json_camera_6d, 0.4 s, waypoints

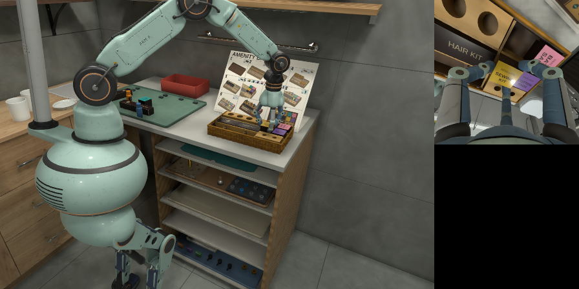R 203 -76 1145, -3 86 50, 87 27 -42, 48, tips 0 -31 146, 28 16 146, -28 16 146. Base. Camera 1390, 2 -87 -50
{"arm": {"position": [0.203, -0.076, 1.145], "rotation": [0.497, -0.426, 0.756, 0.867, 0.271, -0.417], "gripper": 0.048, "thumb": [0.000, -0.031, 0.146], "index": [0.028, 0.016, 0.146], "middle": [-0.028, 0.016, 0.146]}, "base": [0.000, 0.000, 0.000]}

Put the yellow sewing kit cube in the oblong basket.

{"arm": {"position": [0.203, -0.076, 1.145], "rotation": [0.504, -0.422, 0.753, 0.863, 0.264, -0.430], "gripper": 0.048, "thumb": [0.000, -0.033, 0.146], "index": [0.029, 0.016, 0.146], "middle": [-0.029, 0.016, 0.146]}, "base": [0.000, 0.000, 0.001]}
